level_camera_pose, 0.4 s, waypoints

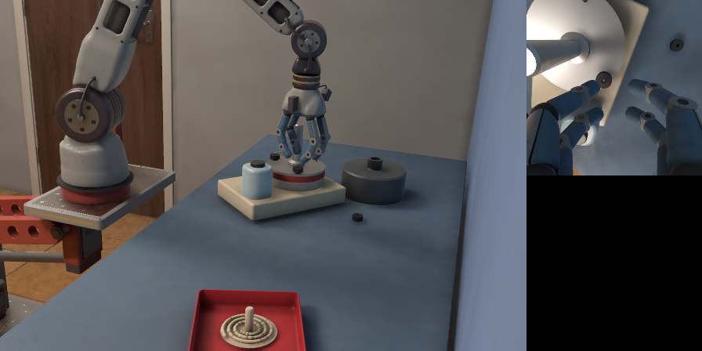R 102 406 1283, -1 100 1, 77 1 -64, 32, tips 19 -23 147, 18 24 147, -18 21 147, -18 -22 146. Camera 551, 1 34 94, 100 -4 0
R526602571499600501577501436032t500500500i500500500m500500500r500500500

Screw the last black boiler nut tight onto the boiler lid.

R534605567499600500600501495031i500499500m500502500r500498500
